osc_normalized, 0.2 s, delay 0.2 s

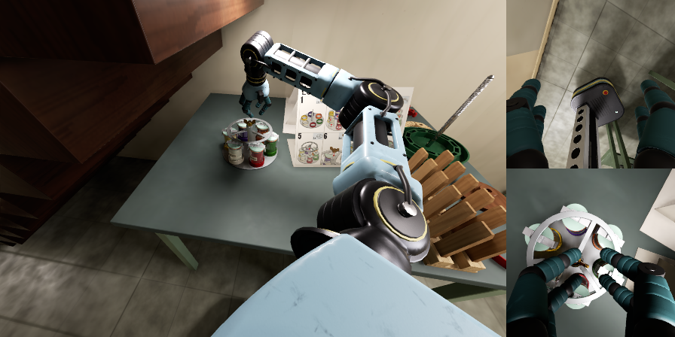R 519 -511 198, 27 -26 -93, -47 -88 11, 21, tips 19 -18 131, 19 19 131, -19 18 131, -19 -19 131. L 203 497 132, 0 0 -100, 87 -50 0, 112, tips 19 66 131, 19 -66 131, -19 -66 131, -19 66 131. Base. Head -47 46. Camera 106 -59 515, 47 -51 -72, -73 -68 0

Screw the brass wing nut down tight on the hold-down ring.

[0.012, 0.025, -0.036, 0.028, 0.152, 0.418, 0.74, 0.000, -0.010, 0.005, 0.000, 0.016, 0.008, 0.000, 0.019, 0.008, 0.000, -0.004, 0.008, 0.000, 0.000, 0.000, 0.000, 0.000, 0.000, -1.00, 0.000, 0.000, 0.000, 0.000, 0.000, 0.000, 0.000, 0.000, 0.000, 0.000, 0.000, 0.000, 0.000, 0.000, 0.000, 0.000, 0.000]
